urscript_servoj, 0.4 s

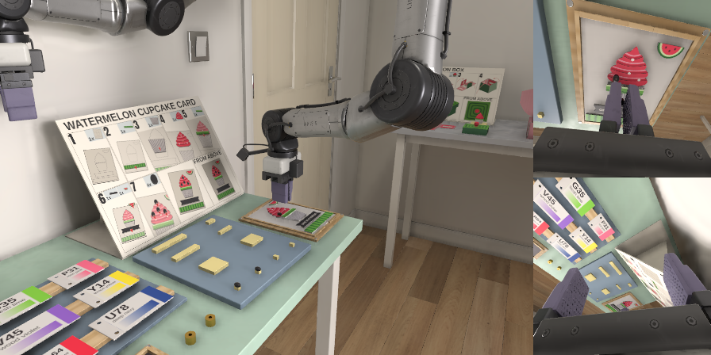R joints 55 -2 -35 45 27 -94 26, 659 -71 307, 0 0 -100, 0 -100 0, 94. L joints 16 18 -91 96 16 -78 21, 162 5 58, 0 0 -100, -92 -39 0, 7. Torso joints 701. Base. Camera 706 719 417, -54 -77 -33, -82 57 0
servoj([0.9556, -0.0411, -0.6163, 0.7874, 0.4713, -1.6466, 0.4549]) # right
rq_move(0) # right
servoj([0.2843, 0.3076, -1.5932, 1.6716, 0.2809, -1.3662, 0.3621]) # left
rq_move(235) # left
set_torso([0.701])
set_base([0.000, 0.000, 0.0000])

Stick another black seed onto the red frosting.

servoj([0.2488, 0.2464, -1.6085, 1.5933, 0.2445, -1.3431, 0.3795]) # left
rq_move(255) # left
set_base([0.000, 0.000, 0.0001])
